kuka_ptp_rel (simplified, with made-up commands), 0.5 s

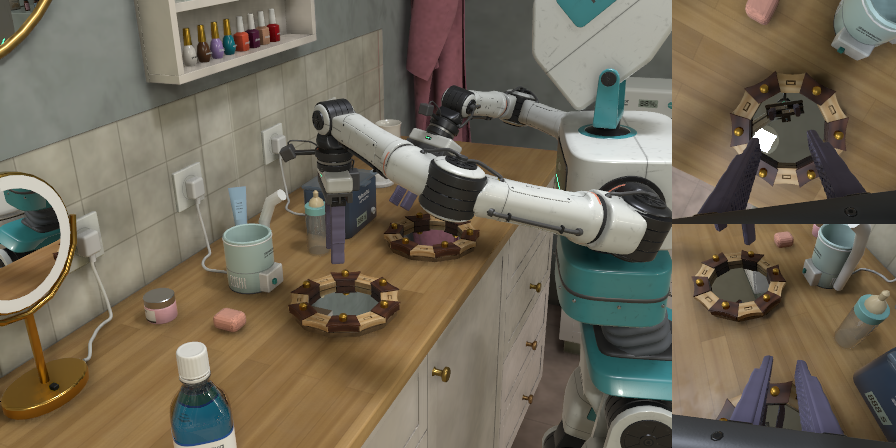R joints 89 61 -72 126 -94 67 21, 470 -130 133, 45 46 -77, 71 -70 0, 29. L joints 108 21 -94 66 -78 99 -114, 562 143 138, 4 1 -100, 35 -94 0, 59. Torso joints 394. Base. Camera 276 1338 715, 21 -90 -39, -98 -21 -5

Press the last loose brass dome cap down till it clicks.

R: PTP_REL {A1 0.01, A2 -0.02, A3 0.01, A4 -0.07, A5 0.04, A6 0.01, A7 -0.05}
L: PTP_REL {A1 4.52, A2 7.97, A3 2.79, A4 11.51, A5 3.23, A6 4.31, A7 4.80}
L: GRIP(63.6)
